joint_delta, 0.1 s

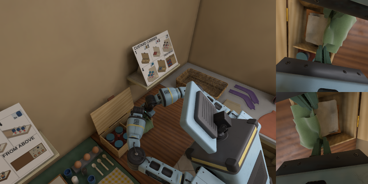R joints 140 6 -113 66 -76 71 147, 643 -22 111, 23 1 -97, 97 0 23, 9. L joints 125 21 -87 77 86 -80 -35, 642 77 114, 23 -15 -96, -97 -1 -23, 2. Torso joints 335. Base. Camera 81 684 1141, 51 -57 -65, -74 -67 0

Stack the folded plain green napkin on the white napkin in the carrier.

R484484496459489489481497 L490488499465485518478503 B500500500
